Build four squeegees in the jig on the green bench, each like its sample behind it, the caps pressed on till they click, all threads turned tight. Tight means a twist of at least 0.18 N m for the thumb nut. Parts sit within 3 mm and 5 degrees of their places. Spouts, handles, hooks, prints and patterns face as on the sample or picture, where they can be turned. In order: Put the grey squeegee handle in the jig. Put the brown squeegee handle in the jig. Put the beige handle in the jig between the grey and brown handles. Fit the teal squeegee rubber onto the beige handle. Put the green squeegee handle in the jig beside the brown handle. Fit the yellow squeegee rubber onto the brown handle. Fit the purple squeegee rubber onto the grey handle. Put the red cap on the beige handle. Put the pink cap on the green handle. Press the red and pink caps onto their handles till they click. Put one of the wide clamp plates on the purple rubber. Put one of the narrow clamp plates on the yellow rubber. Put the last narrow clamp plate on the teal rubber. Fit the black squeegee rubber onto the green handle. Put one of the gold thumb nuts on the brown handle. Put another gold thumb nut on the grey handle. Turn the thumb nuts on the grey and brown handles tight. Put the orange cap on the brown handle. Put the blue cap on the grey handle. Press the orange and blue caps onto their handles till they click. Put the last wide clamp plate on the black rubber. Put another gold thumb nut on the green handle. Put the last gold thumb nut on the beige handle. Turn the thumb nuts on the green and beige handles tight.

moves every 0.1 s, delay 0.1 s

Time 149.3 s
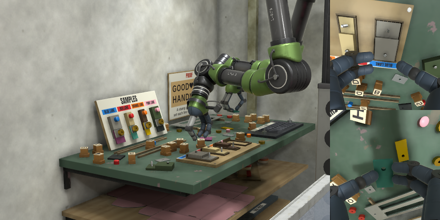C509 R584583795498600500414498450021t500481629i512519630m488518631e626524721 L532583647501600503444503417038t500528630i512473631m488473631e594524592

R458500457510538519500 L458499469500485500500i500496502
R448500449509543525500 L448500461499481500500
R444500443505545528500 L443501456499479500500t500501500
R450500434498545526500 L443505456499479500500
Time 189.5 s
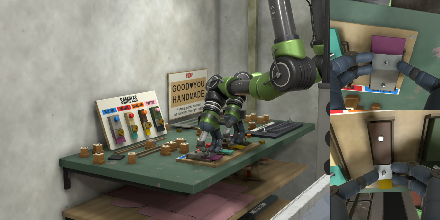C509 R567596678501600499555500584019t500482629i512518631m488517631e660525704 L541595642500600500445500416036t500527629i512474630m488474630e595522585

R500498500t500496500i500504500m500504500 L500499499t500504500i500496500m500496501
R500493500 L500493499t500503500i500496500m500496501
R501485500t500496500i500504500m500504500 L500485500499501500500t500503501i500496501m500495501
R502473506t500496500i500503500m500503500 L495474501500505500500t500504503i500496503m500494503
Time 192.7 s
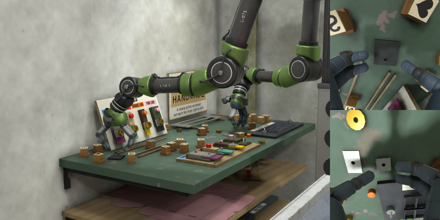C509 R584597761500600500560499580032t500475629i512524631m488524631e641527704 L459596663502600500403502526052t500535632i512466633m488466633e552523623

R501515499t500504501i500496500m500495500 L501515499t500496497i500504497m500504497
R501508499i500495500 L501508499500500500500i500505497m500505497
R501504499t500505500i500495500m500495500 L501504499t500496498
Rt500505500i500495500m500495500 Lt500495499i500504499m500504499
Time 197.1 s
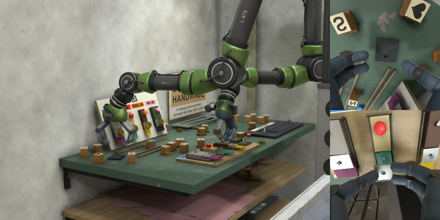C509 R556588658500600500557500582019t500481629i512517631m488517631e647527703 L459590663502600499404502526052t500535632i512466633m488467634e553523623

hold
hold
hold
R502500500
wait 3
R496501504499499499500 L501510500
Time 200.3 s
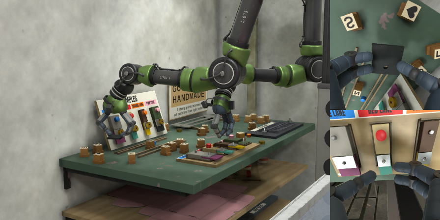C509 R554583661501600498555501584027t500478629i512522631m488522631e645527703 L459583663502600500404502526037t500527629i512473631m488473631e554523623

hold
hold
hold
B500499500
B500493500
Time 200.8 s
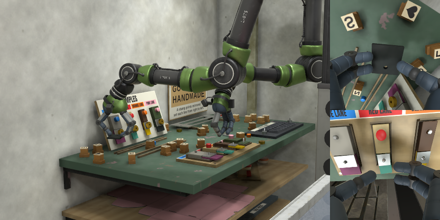C509 R554583661501600498555501584027t500478629i512522631m488521630e645527703 L459583663502600500404502526037t500527629i512473631m488473631e554523623

L501499500 B500482500
B500468500
B499456500
B499446500
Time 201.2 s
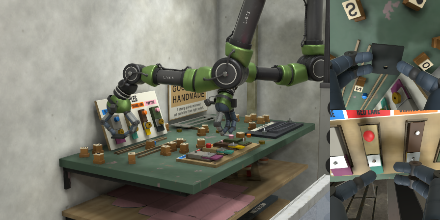C509 R559583667502600499555500584027t500478629i512522631m488521630e650527709 L464583670502600500404502526037t500527629i512473631m488473631e558523628

B499440500
B499438500
B499439500
B499443501
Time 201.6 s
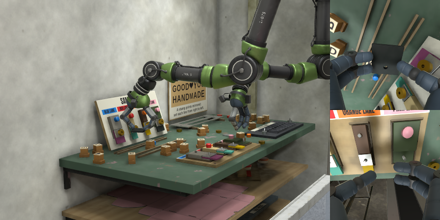C509 R575583690501600498555501584027t500478629i512522631m488521630e664527729 L481582692502600499404502526037t500527629i512473631m488473631e573523649

B500449501
B500458500
B500469499
B499482500
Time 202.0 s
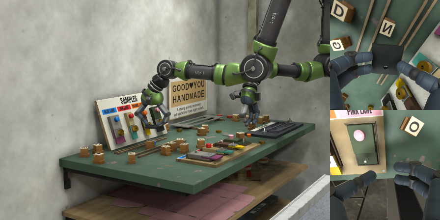C509 R587583707501600498555501584027t500478629i512522631m488521630e677527747 L492582709502600499403502526037t500527629i512473631m488473631e586523667

hold
hold
hold
hold
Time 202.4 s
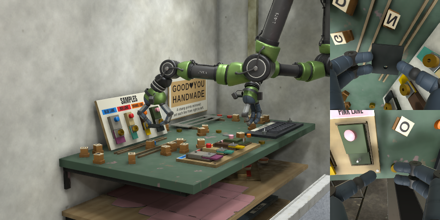C509 R589583708501600498555501584027t500478629i512522631m488521630e679527751 L494583710502600500403502526037t500527629i512473631m488473631e588523670

hold
hold
hold
hold
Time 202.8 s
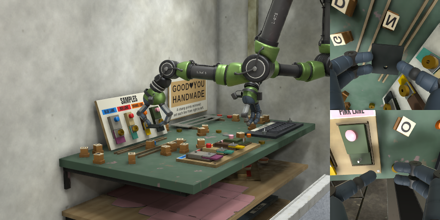C509 R589583708501600498555501584027t500478629i512522631m488521630e680527750 L494583711502600499403502526037t500527629i512473631m488473631e588523670

hold
hold
hold
hold
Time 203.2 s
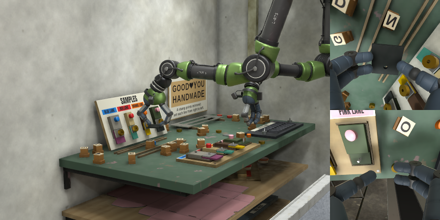C509 R589583708501600498555501584027t500478629i512522631m488521630e680527751 L494583710502600500403502526037t500527629i512473631m488473631e588523670

hold
R498499509500496500500t500499500i500501499m500501500 L514499499500495500500
R493499519500491500500 L528499497500488500500
R485500534501483500500i500501500 L551500494500479500500
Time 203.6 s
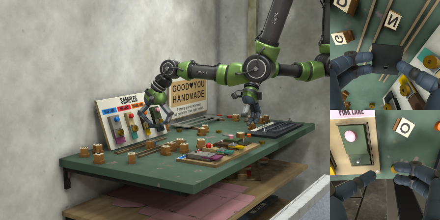C509 R588583709502600498553501585028t500477629i512522630m488522630e680527750 L495583710502600500403502524037t500527629i512473631m488473631e589523670

R480500547502477500500 L568499493500471501500
R475499558502471500500 L581499491500465501500
R473499564502468500500 L586499491500462501500
R471499567502466501500 L588499490500461501500
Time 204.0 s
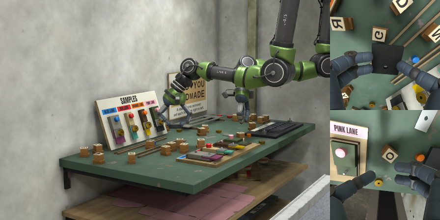C509 R581583725502600500529499596029t500477629i512523631m488522630e673527749 L517583708501600501400501492037t500527629i512473631m488473631e604527664

R470499569502466501500 L589499490499461500500
R470499569503466501500 L589499490499461500500
R470500568503466501500 L589500490499461500500
R472505564503467501500 L588501489499461500500
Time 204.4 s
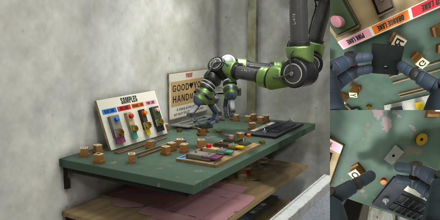C509 R572583747500600503492497600029t500477629i512523631m488522630e658525751 L545583705500600501413501450037t500527629i512473631m488473631e620527653

R476511557502470501500 L584503490499463500500
R484518540501477500500 L567510491499471499500
R492522523501485500500 L546516494499481499500
R497518509 L526515496499490499500
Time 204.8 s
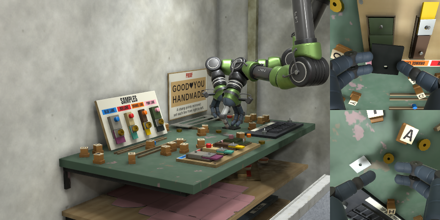C509 R564587765498600504461496592029t500477629i512523631m488522630e643521758 L570584701499600500438499422037t500527629i512473631m488473631e624525641

hold
L506503499500498499500
hold
hold
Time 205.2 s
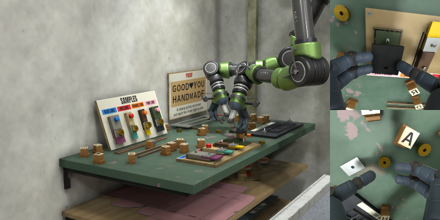C509 R564591766498600505457495590029t500477629i512523631m488522630e640519759 L574587701499600500443499418037t500527629i512473631m488473631e623524638

L501500500500500499500
hold
hold
R501510499 L512500492501500500500
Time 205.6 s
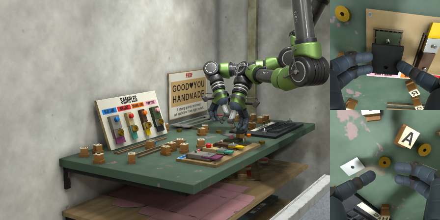C509 R564591766498600505457495590029t500477629i512523631m488522630e640519759 L575588701500600500443500418037t500527629i512473631m488473631e624525639

R501521499 L522501485501499500500
R501527499 L525502483
R501526499 L519503486501498499500
R500520500 L512506492501499499500
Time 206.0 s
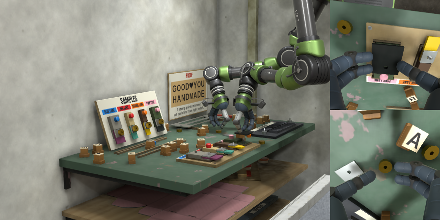C509 R564597766498600505457495590029t500477629i512523631m488522630e639519759 L580588697500600500444500417037t500527629i512473631m488473631e625523633

R500514500t500504500i500496500m500496500 L506508496
R501508500t500505500i500495500m500495500 L503510500
R501504500i500495500 L501511500
Rt500505500i500495500m500495500 L501512500
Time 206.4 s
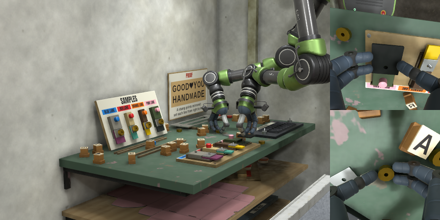C509 R564602766498600505458495590022t500480629i512519631m488519630e637518759 L582591695501600501444501417037t500527629i512473631m488473631e625522631

R501500500t500500501i500495500m500495500 L501512500
Rt500501499i500499499m500499499 L501512500
R501499500t500503497i500498498m500499498 L501511500
R501494500t500507496i500497498m500498498 L501508500
